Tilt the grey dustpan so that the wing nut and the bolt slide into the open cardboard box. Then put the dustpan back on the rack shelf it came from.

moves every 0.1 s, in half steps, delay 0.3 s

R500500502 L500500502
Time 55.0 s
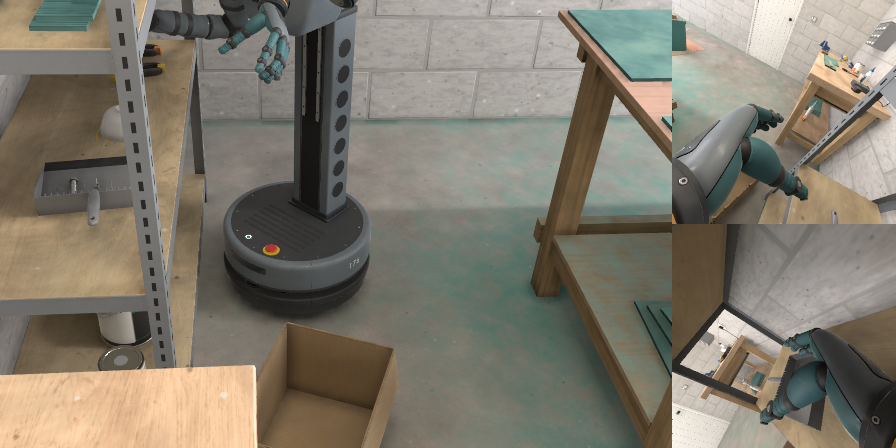C537 R377696675537500407407506463096t515488623i521606624m504606625r487607622l472604602e436713763 L461660595438552441431500572096t515512623i521394624m504394625r487393622l472396602e532616625

hold
Li501500500r500511501l500502501
L502498502i502500500m501500500r500542494l502524507
Lm502500500r502564467l506554496
Lr503552448l507562468
Li501500500r502525456l504539454
Ll502512463
Lr500500495l500499483
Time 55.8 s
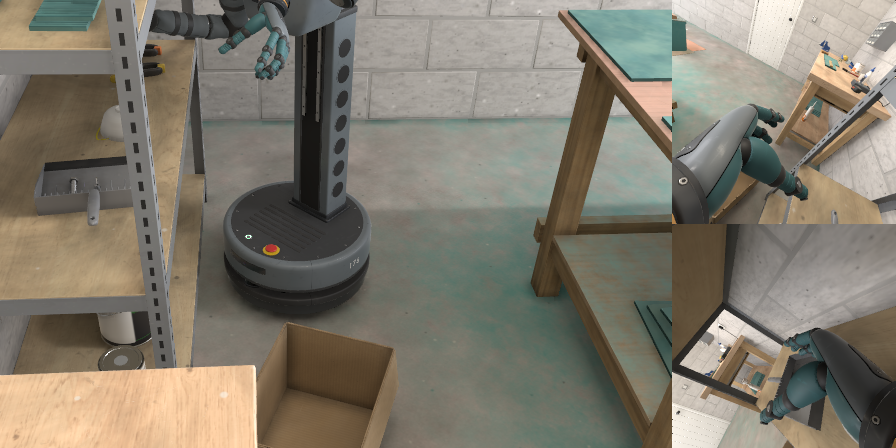C537 R377696675537500407407506463096t515488623i521606624m504606625r487607622l472604602e436713763 L462660595438552441431500572096t515512623i523395624m505394625r488436614l474422609e532616625

Lr500499495l501499494
R502498502 L502502502l500500498
Re496506500 L502506502e500508500
Re492514503 L500514502e498516500
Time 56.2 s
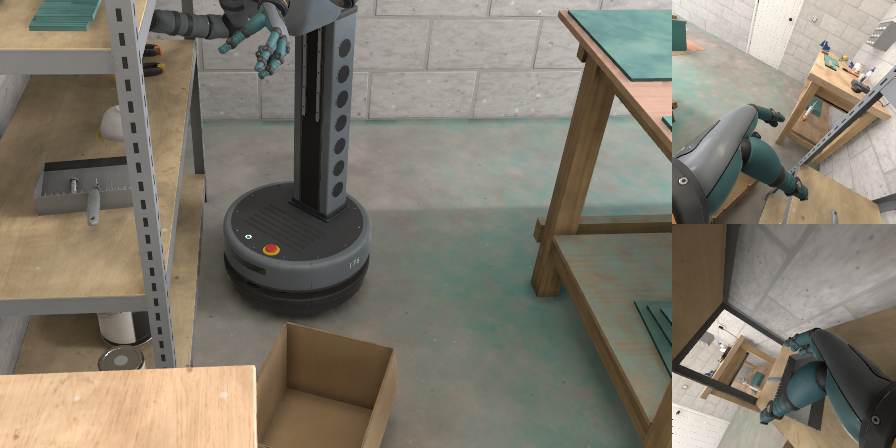C537 R377696675537500407407506463096t515488623i521606624m504606625r487607622l472604602e436713763 L462660595438552441431500572096t515512623i524395624m506394625r490461571l478461563e532616625

R500498500e488520503 L500520502e498522500
Re486524504 L500524500e500526500
Re484528504 L502530500e500532500
Re482532504 L502534502e500536500
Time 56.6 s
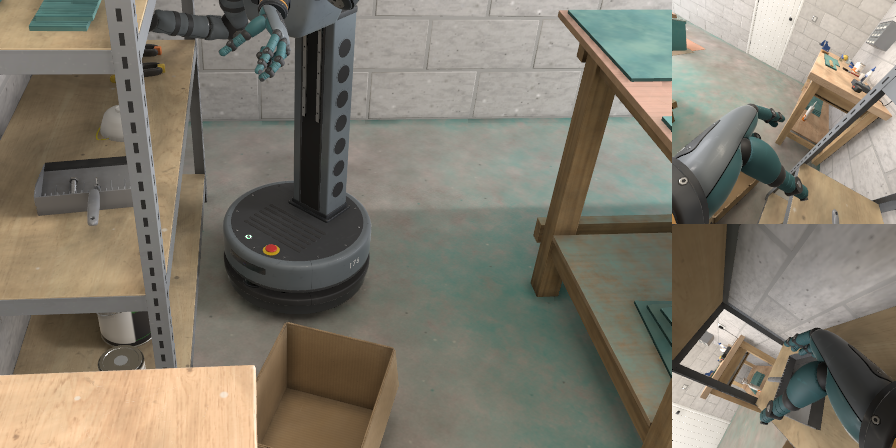C537 R377696675537500407407506463096t515488623i521606624m504606625r487607622l472604602e436714763 L462662595438552441431500572096t515512623i524395624m506394625r490460567l478461560e532618625

Re478534505 L502536502e500538500
Re478536505 L500538502e498540500
Re476536503 L500540502e498540500
Re476536501 L500538502e498540500
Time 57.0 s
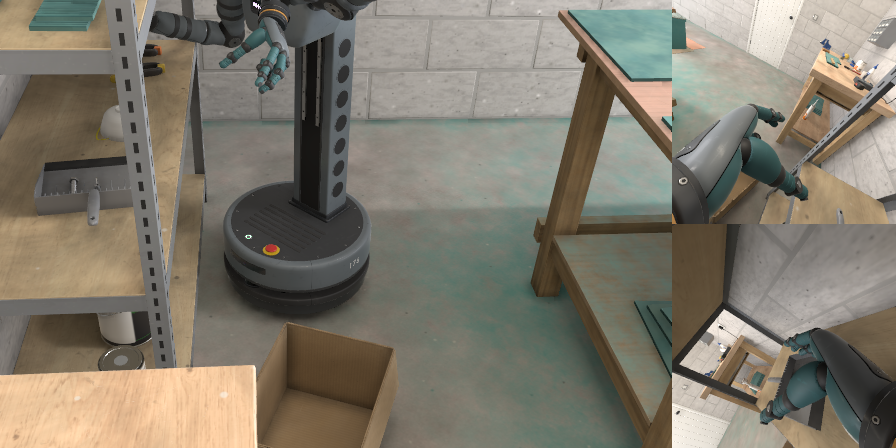C537 R377696675537500407407506463096t515488623i521606624m504606625r487607622l472604602e433720764 L462669595438552441431500572096t515512623i524395624m506394625r490460567l478461560e532624625

Re476534499 L502536502e500538500
Re478532499 L502534502e500534500
R502500502e480528498 L502528502e500530500
Re484522498 L500522502e500524500
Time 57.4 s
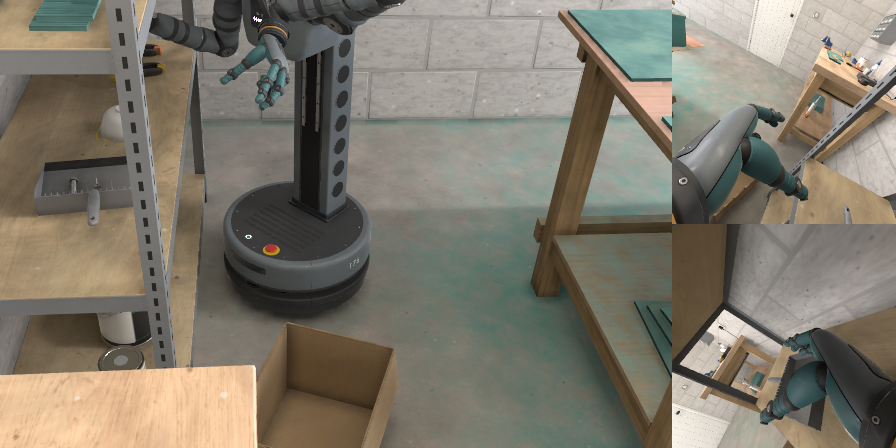C537 R377696675537500407407506463096t515488623i521606624m504606625r487607622l472604602e428728765 L461678595438552441431500572096t515512623i524395624m506394625r490460567l478461560e532633625

Re486516500 L500516502e498518500
R500500502 L500512502e498512498
hold
L502500500
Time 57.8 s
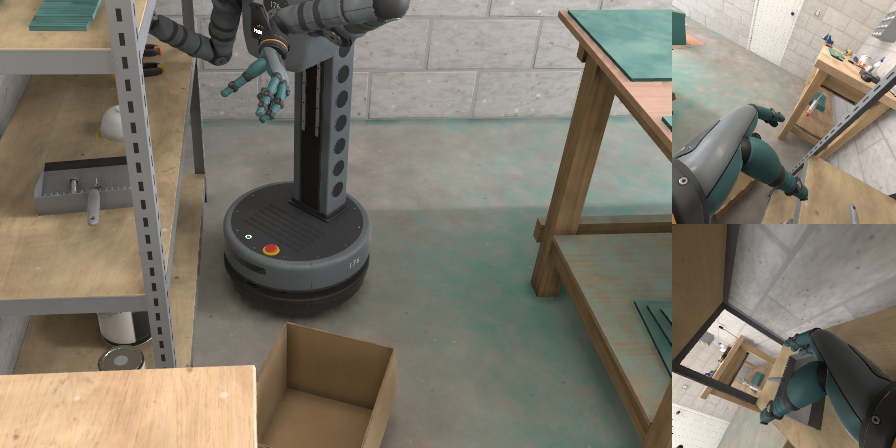C537 R377696675537500407407506463096t515488623i521606624m504606625r487607622l472604602e423734765 L462684595438552441431500572096t515512623i524395624m506394625r490460567l478461560e532640625

hold
hold
hold
L502504502504498504500t500495501i500509501m500506500
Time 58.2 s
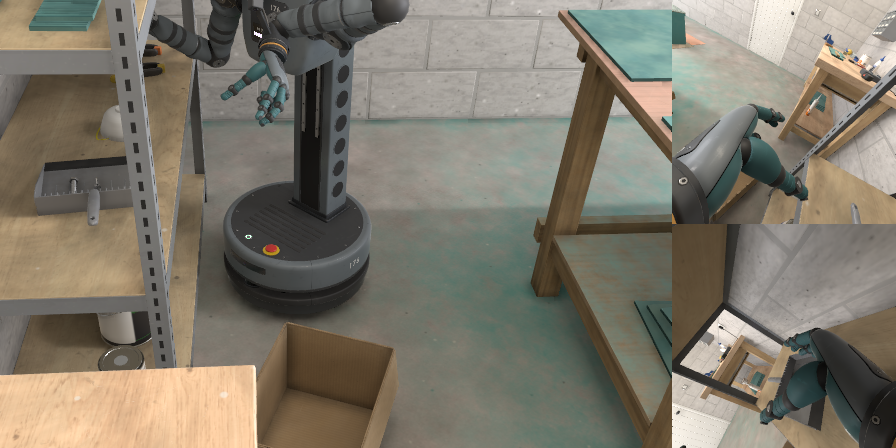C537 R377696675537500407407506463096t515488623i521606624m504606625r487607622l472604602e422735765 L461686595438552441431500572096t515512623i524395624m506394625r490460567l478461560e532641625

L502508504511496507500t500489501i500514501m500511500
L504512504515494510500t500489501i500514500m500512500
L504516504520492514500t500487500i500511500m500512500
L505518505524490517500t500488500i500512500m500512500
L505520505526490519500t500487500i500512500m500512500
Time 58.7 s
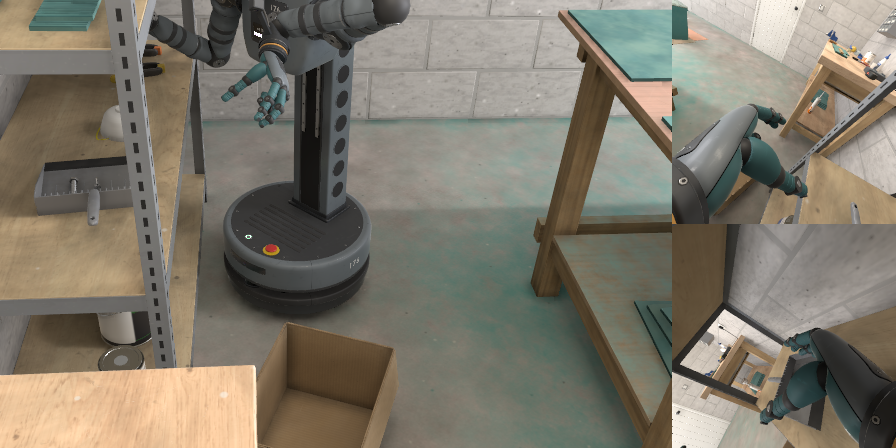C537 R377696675537500407407506463096t515488623i521606624m504606625r487607622l472604602e422735765 L462686595438552441430497571096t515510624i524400625m506397625r490460567l478461560e532642625

L507520505526490517500t500489500i500505500m500511500
L507520505528490517500t500496500i500503500m500505500
L504518504528490519500t500497500m501504500
L504516504526490519500i500502500m500501500l501500499
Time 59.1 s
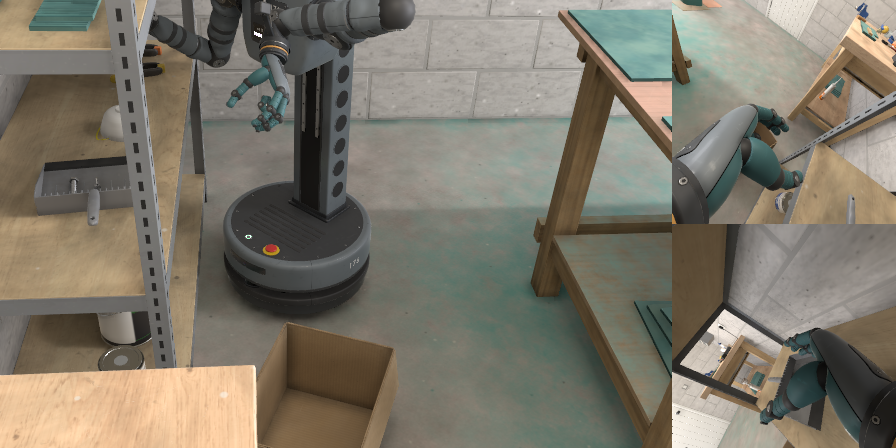C537 R377696675537500407407506463096t515488623i521606624m504606625r487607622l472604602e422735765 L462691596435554447427475563060t515492624i524419625m506415625r490460567l478461560e536645624

L505518505526490519500t500490499i500506499m500505499r500500498l501500498
L504518504528490519500t500499500i500501500m500501500r500500499l501500500
L506518503528490517500t500492499i500504500m500505499r500500498l500500499
L507518505526490517500t500503500i500497500m500499500r500500501l500500501
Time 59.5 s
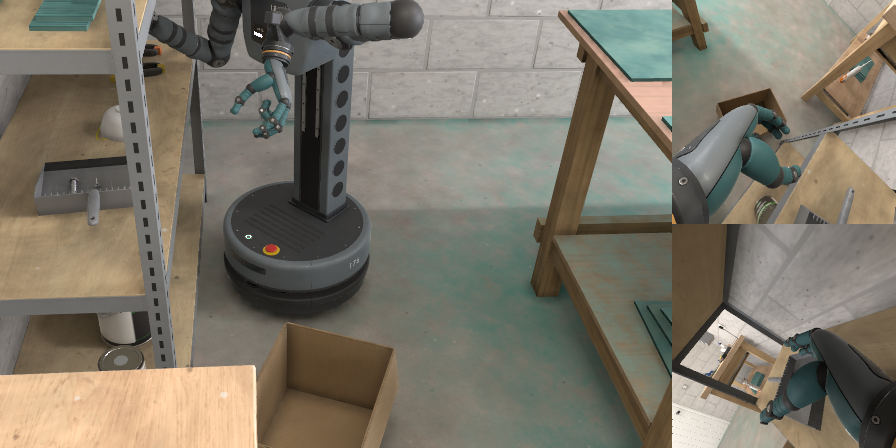C537 R377696675537500407407506463096t515488623i521606624m504606625r487607622l472604602e422735765 L463695597432556452427455552050t515486624i524421625m506421625r490460567l478461560e540649625

L505518505526490517500i500498500
L504518504528488519500
L504518504528488519500
L505520505526490517500
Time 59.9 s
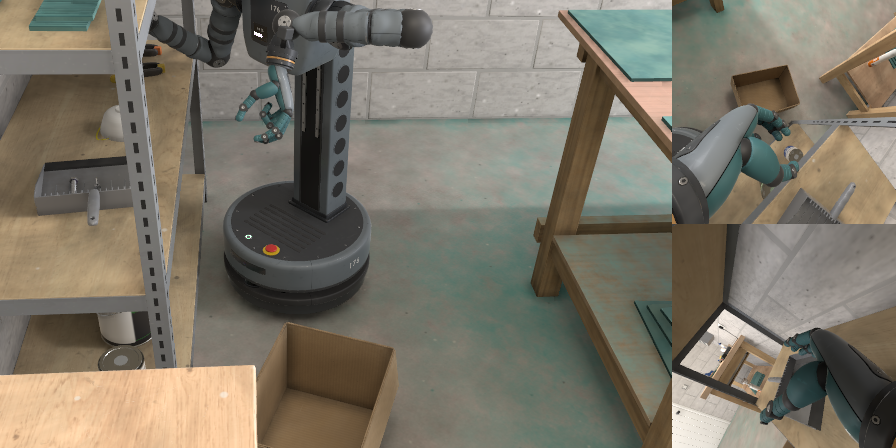C537 R377696675537500407407506463096t515488623i521606624m504606625r487607622l472604602e422735765 L464699598428555458431436534040t515480624i524425625m506425625r490460565l479461559e545654625

L505520505526490517500
L504518504526488519500
L504518504526488519500
L503518506526488519500
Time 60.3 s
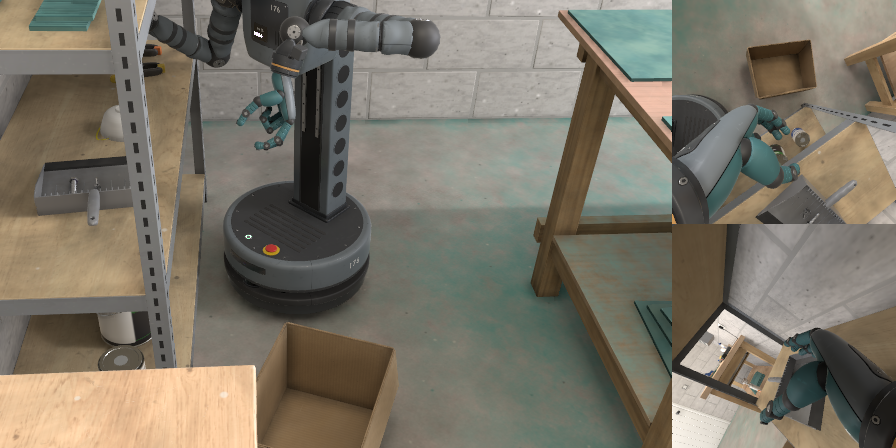C537 R377696675537500407407506463096t515488623i521606624m504606625r487607622l472604602e422735765 L464703599423553464441420511046t515484624i524423625m506423625r490460566l479461560e550660626

L503516506526488519500
L502516504524486517500
L500518504524486517500
L501518506526486519500
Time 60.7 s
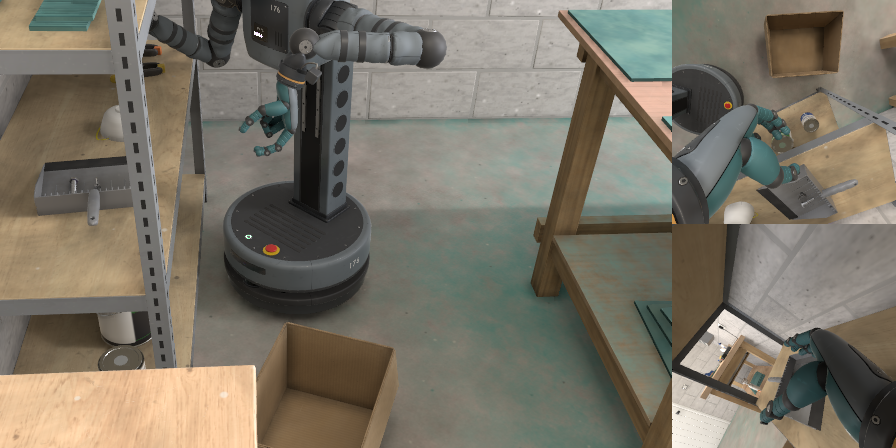C537 R377696675537500407407506463096t515488623i521606624m504606625r487607622l472604602e422735765 L465707600419548467453413488046t515484624i524423625m506423625r490460566l479461560e554666628

L500516504526486519500
L500516504524486517500
L498516504524484517500
L498514504524484519500
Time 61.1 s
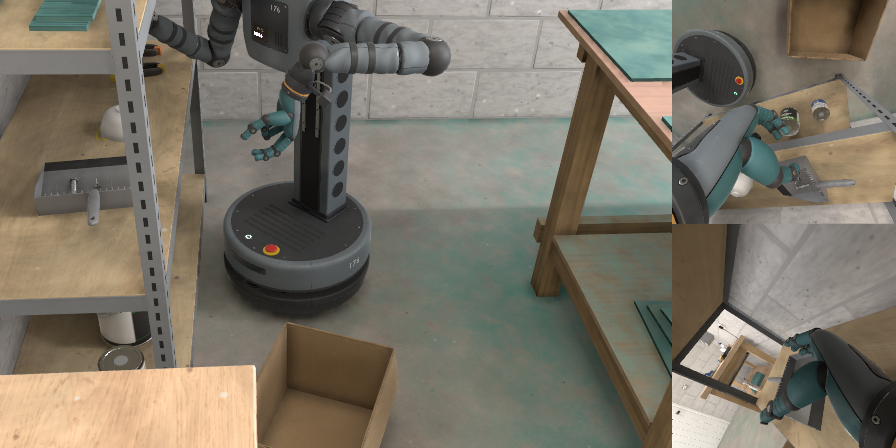C537 R377696675537500407407506463096t515488623i521606624m504606625r487607622l472604602e422735765 L465711601416544467466411469046t515484624i524423625m506423625r490460566l479461560e557671630

L498514504524484519500
L498514504524484517500
L496512504524482517500
L497512506524482517500
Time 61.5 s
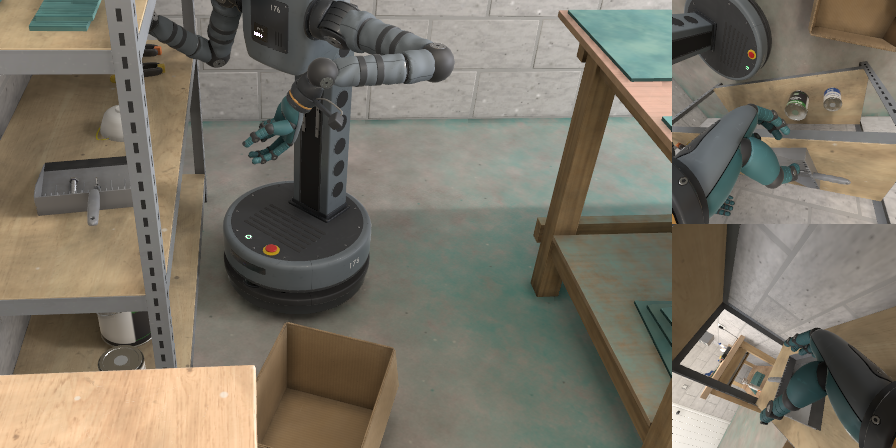C537 R377696675537500407407506463096t515488623i521606624m504606625r487607622l472604602e422735765 L464715601414537465485416447046t515484624i524423625m506423625r490460566l479461560e559675633

L496512504522482518500
L496512504522482518500
L495510505524482515500
L494510503524482515500
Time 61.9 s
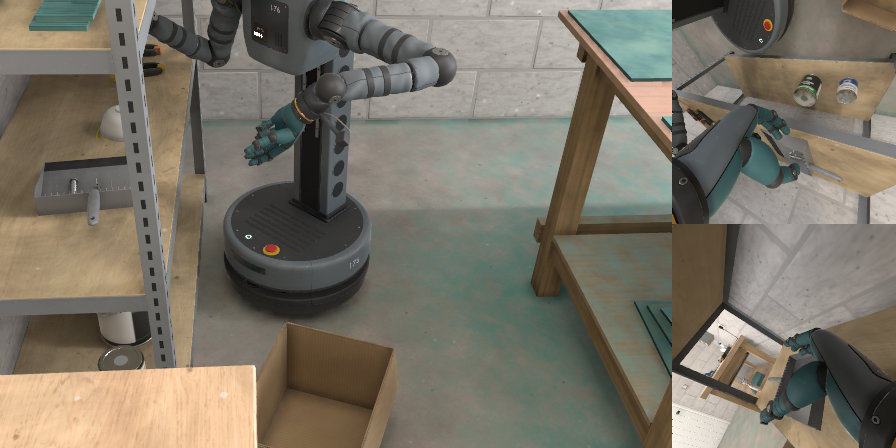C537 R377696675537500407407506463096t515488623i521606624m504606625r487607622l472604602e422735765 L464717601415533460504427432046t515484624i524423625m506423625r490460566l479461560e561679635

L494510503522480516500
L495508505522480516500
L495508505522480518500
L494508503522480518500
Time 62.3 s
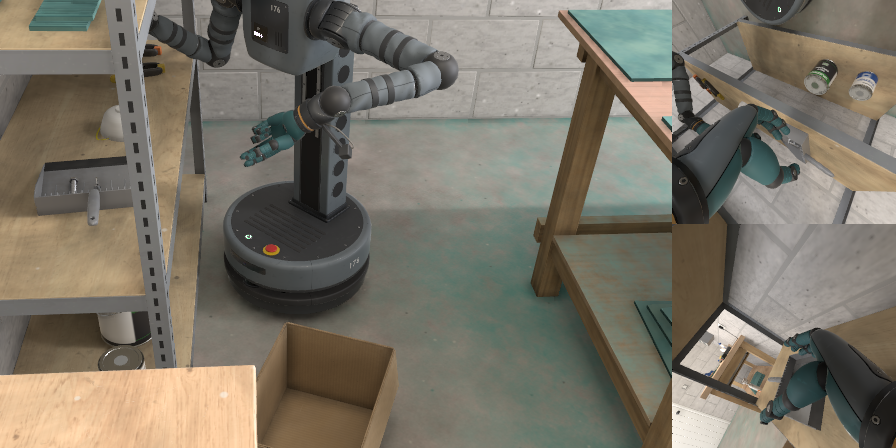C537 R377696675537500407407506463096t515488623i521606624m504606625r487607622l472604602e422735765 L463720602417530453523442422046t515484624i524423625m506423625r490460566l479461560e563682637

L492506503522480516500
L492506503524480515500
L490506503524480515500
L490504503522480516500
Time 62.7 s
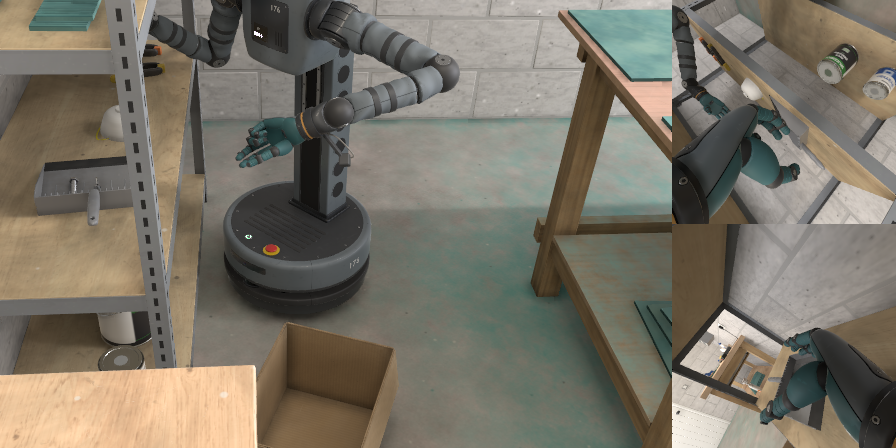C537 R377696675537500407407506463096t515488623i521606624m504606625r487607622l472604602e422735765 L462722602421529446540458418046t515484624i524423625m506423625r490460566l479461560e564684639

L490504503522480514500e500498498
L490504501522478514500e498504498
L488506501524478513500e496508496
L486504502524480513500e494516497
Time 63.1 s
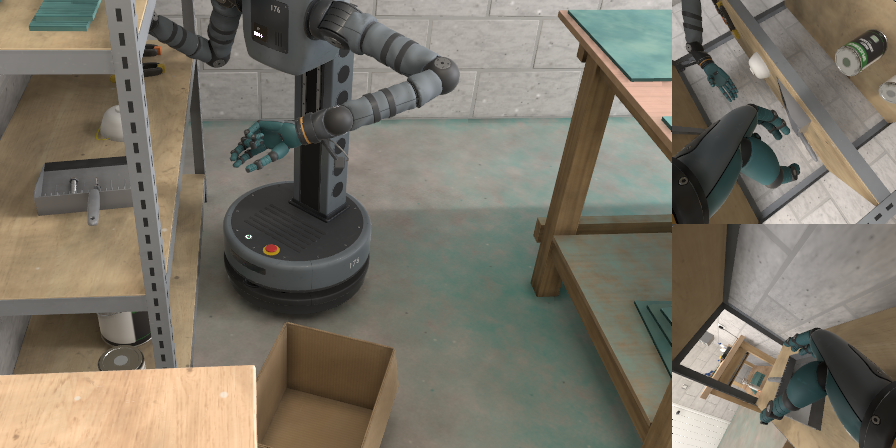C537 R377696675537500407407506463096t515488623i521606624m504606625r487607622l472604602e422735765 L459723602427531439558481421046t515484624i524422625m506423625r490460566l479461560e564686640

L484504502524480513500e494520497
L482502500524478513500
L480504498523478511500
L476504499523480511500
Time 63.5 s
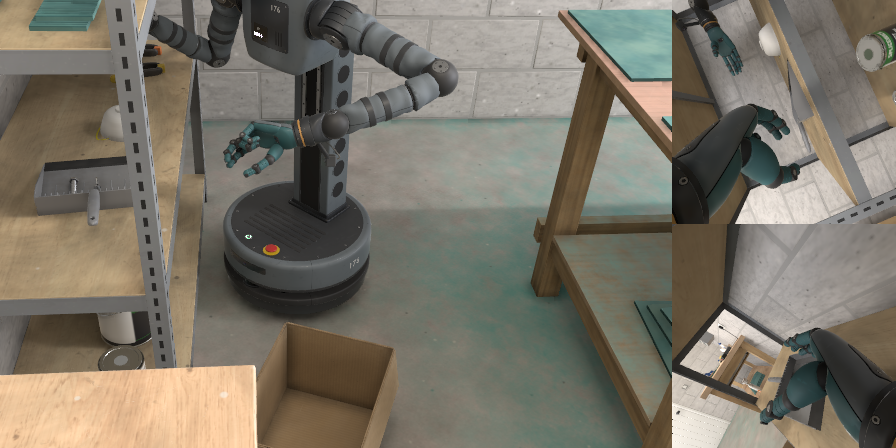C537 R377696675537500407407506463096t515488623i521606624m504606625r487607622l472604602e422735765 L457725601434535433571501430046t515484624i524422625m506423625r490460566l479461560e563687639

L473504497525480511500
L471502495525480511500
L465502492525480509500
L459502491527480509500
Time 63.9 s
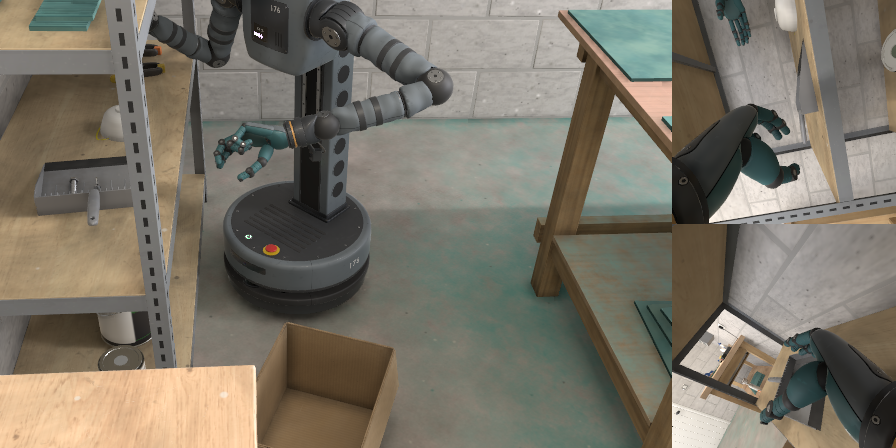C537 R377696675537500407407506463096t515488623i521606624m504606625r487607622l472604602e422735765 L452726600442542430581520445046t515484624i524422625m506423625r490460566l479461560e561692637

L452500489529482507500
L444500488529484505500
L432498484528486501500
L421496479530486499500
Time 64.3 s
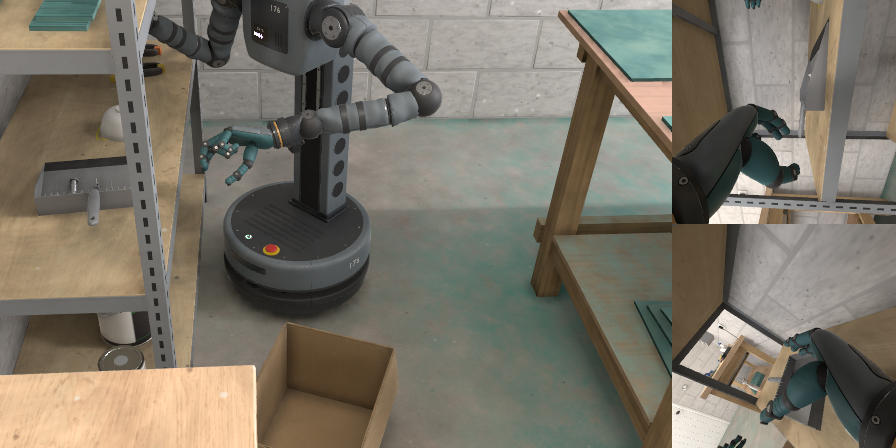C537 R377696675537500407407506463096t515488623i521606624m504606625r487607622l472604602e422735765 L445728598450553431586536464046t515484624i524422625m506423625r490460566l479461560e554697632

L408492474532490496500
L400490473534492494500
L398490474533494492500
L398490474531494492500
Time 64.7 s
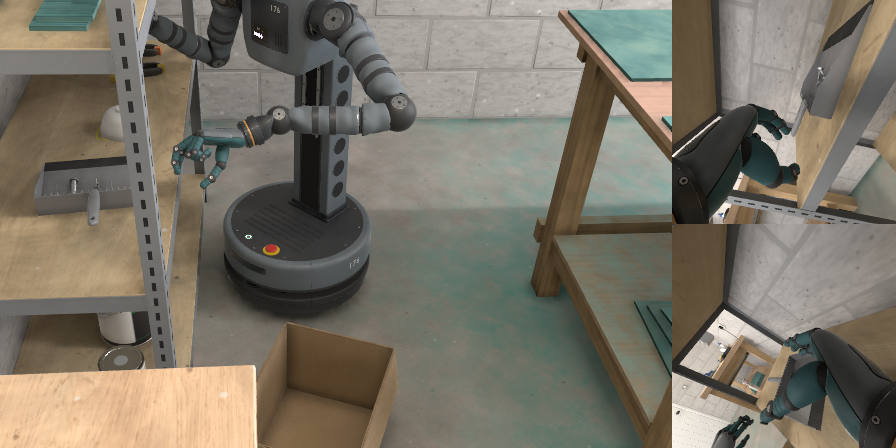C537 R377696675537500407407506463096t515488623i521606624m504606625r487607622l472604602e422735765 L430728595457567440589542484046t515484624i524422625m506423625r490460566l479461560e539702623

L400490473532492494500
L405492477532492496500
L415492482530490499500
L430494488526490501500
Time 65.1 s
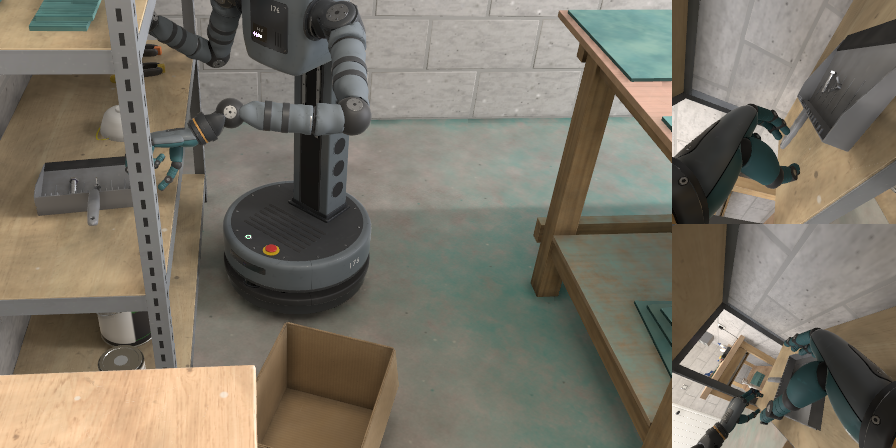C537 R377696675537500407407506463096t515488623i521606624m504606625r487607622l472604602e422735765 L408728589465583457592538499046t515484624i524422625m506423625r490460566l479461560e513699616

L453496493518492502500
L473496497512494503500
L490498497
hold
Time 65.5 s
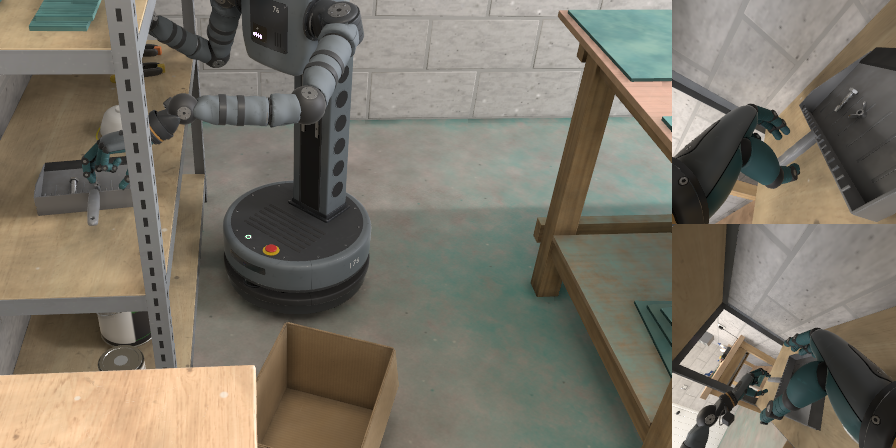C537 R377696675537500407407506463096t515488623i521606624m504606625r487607622l472604602e422735765 L391727586470591473593534512046t515484624i524422625m506423625r490460566l479461560e490694617

L502500500500498502500
hold
hold
hold
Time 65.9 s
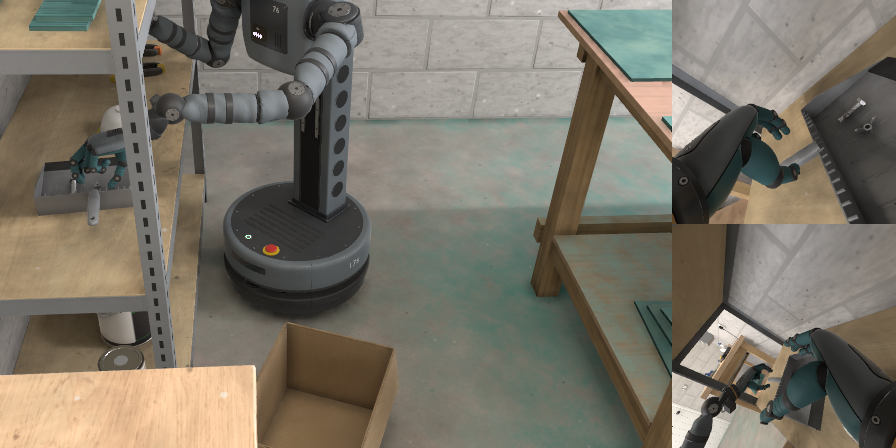C537 R377696675537500407407506463096t515488623i521606624m504606625r487607622l472604602e422735765 L385727586470593479593534517046t515484624i524422625m506423625r490460566l479461560e485693619

L502498502
L502506500
L502520496
L497534494
L493540493500500498500
L491540493
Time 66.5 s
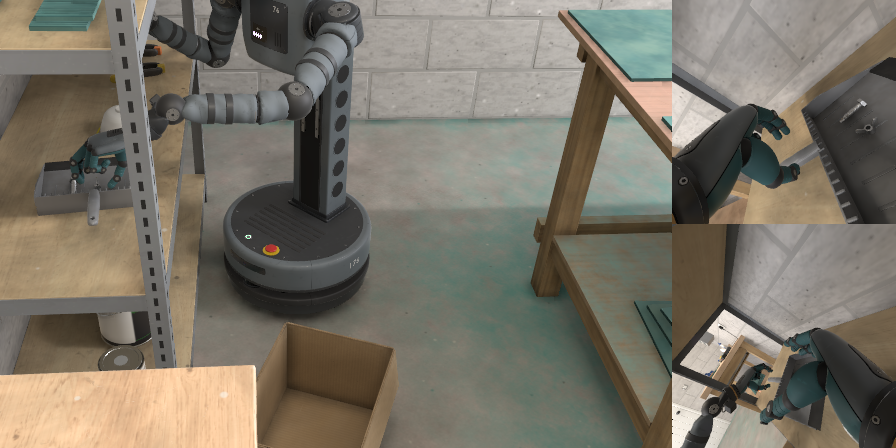C537 R377696675537500407407506463096t515488623i521606624m504606625r487607622l472604602e422735765 L385727586470593479592534518046t515484624i524422625m506423625r490460566l479461560e485694619

L489540493
L491538493
L493530493
L496520496
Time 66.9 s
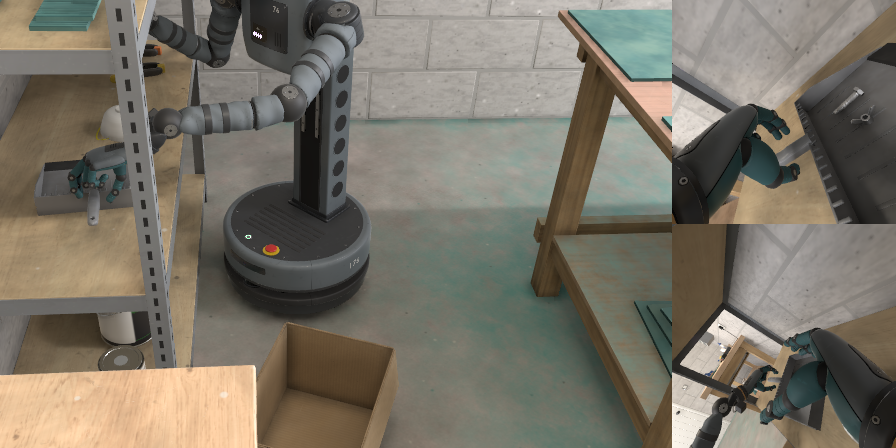C537 R377696675537500407407506463096t515488623i521606624m504606625r487607622l472604602e422735765 L383736584471593479593533518046t515484624i524422625m506423625r490460566l479461560e482696621

L500508500
L502500502
hold
Lt500495500i500505500m500504500
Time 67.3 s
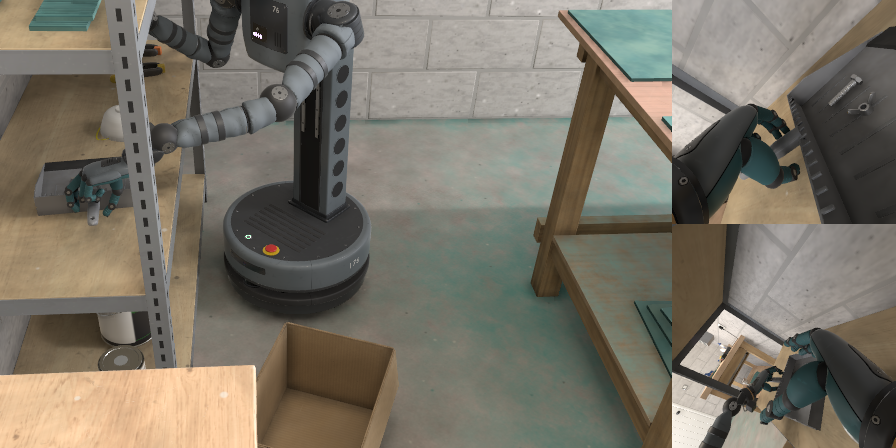C537 R377696675537500407407506463096t515488623i521606624m504606625r487607622l472604602e422735765 L381743582471593479593533518046t515484624i524422625m506423625r490460566l479461560e476698625

hold
Lm500504500
Lt500497500i500505500m500504500
Lt500497500m500504500
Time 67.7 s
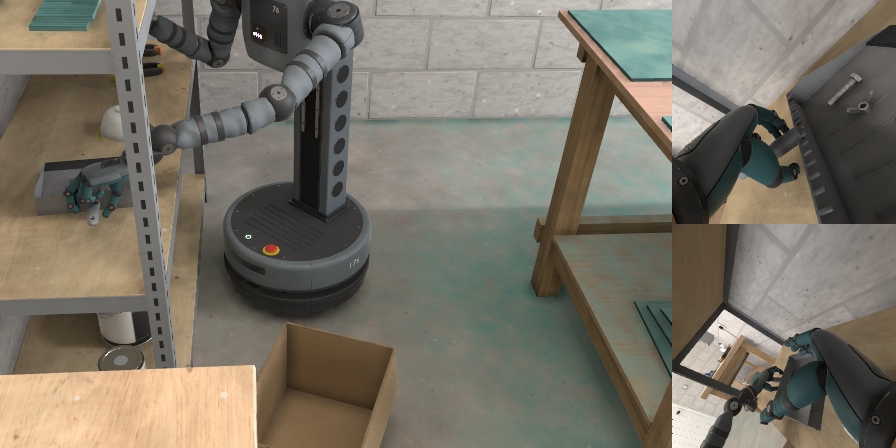C537 R377696675537500407407506463096t515488623i521606624m504606625r487607622l472604602e422735765 L381743582471593479593533518045t515483624i524423625m506423625r490460566l479461560e476698625

Lt500497500i500504500m500504500
Lt500497500i500505500m500504500
Lt500497500m500504500
Lt500497500i500505500m500504500
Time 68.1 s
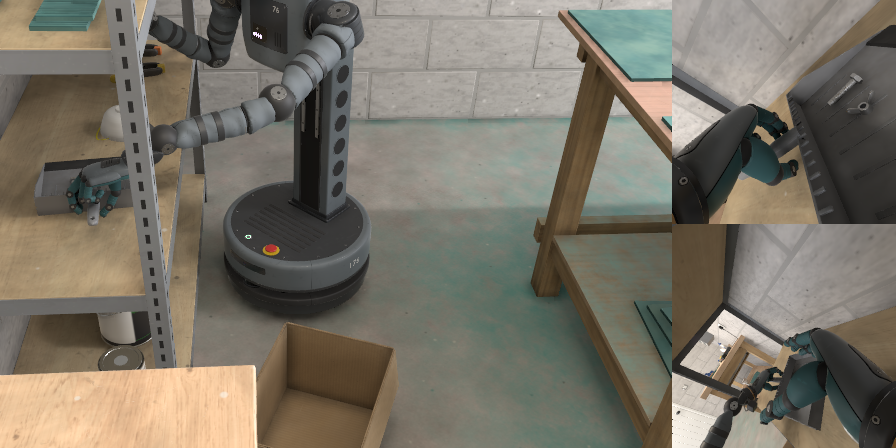C537 R377696675537500407407506463096t515488623i521606624m504606625r487607622l472604602e422735765 L381743582471593479593533518033t515478624i524430625m506429625r490460566l479461560e476698625

Lt500497500i500505500m500504500
Lt500497500i500505500m500504500
Lt499496500i500505500m500504500
Li500505500m500504500
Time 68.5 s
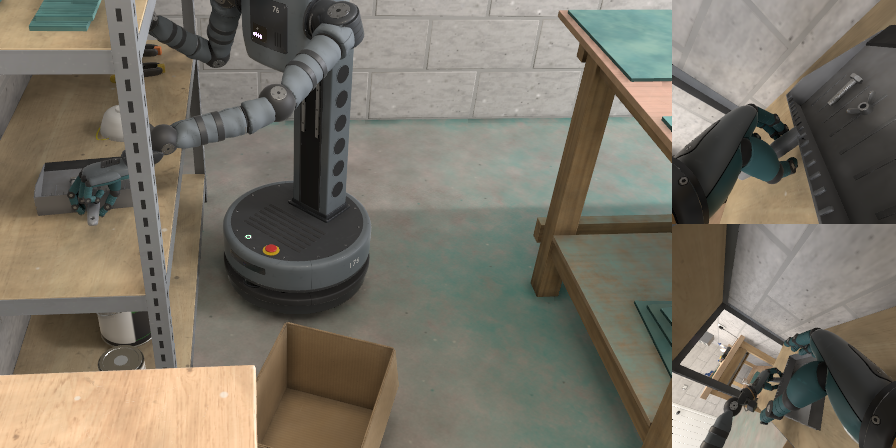C537 R377696675537500407407506463096t515488623i521606624m504606625r487607622l472604602e422735765 L381743582471593479593533518024t515474624i524436625m506434625r490460566l479461560e476698625

Lt500496500i500505500m500504500
Lt500496500i500505500m500504500
Lt500496500i500505500m500504500
Lt500501500i500505500m500504500
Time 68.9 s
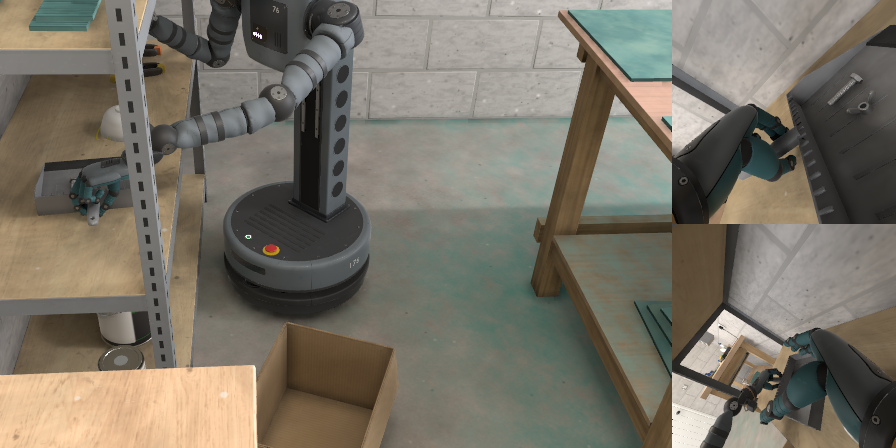C537 R377696675537500407407506463096t515488623i521606624m504606625r487607622l472604602e422735765 L381743582471593479593533518015t515470624i524442625m506439625r490460566l479461560e476698625

Li500501499m500504500
Lm500504500
Lm500504500
Lt501493499i499503499m500501499
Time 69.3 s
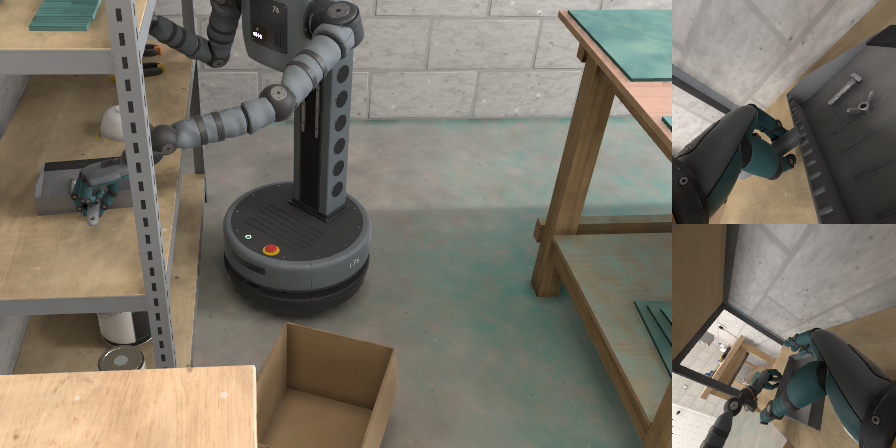C537 R377696675537500407407506463096t515488623i521606624m504606625r487607622l472604602e422735765 L381743582471593479593533518010t515470624i524446626m506444625r490460566l479461560e476698625

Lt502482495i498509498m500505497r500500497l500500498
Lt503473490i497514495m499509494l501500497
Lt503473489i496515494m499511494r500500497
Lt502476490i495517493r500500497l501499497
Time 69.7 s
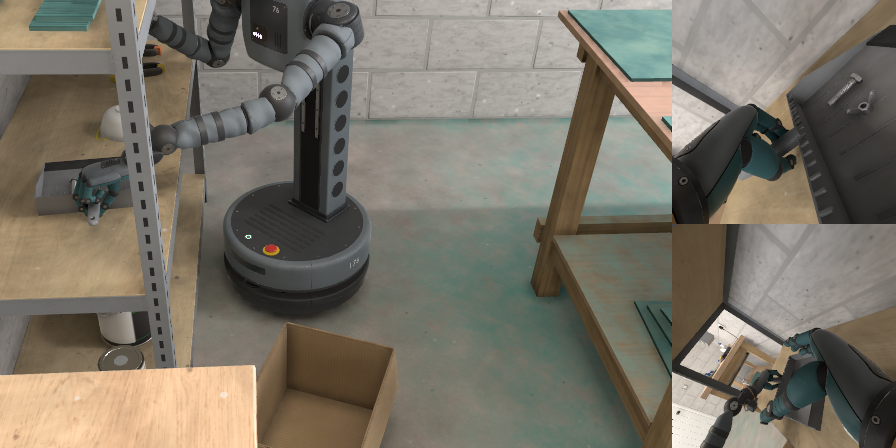C537 R377696675537500407407506463096t515488623i521606624m504606625r487607622l472604602e422735765 L381743582471593479593533518006t515469624i524446625m506448625r490460566l479461560e476698625

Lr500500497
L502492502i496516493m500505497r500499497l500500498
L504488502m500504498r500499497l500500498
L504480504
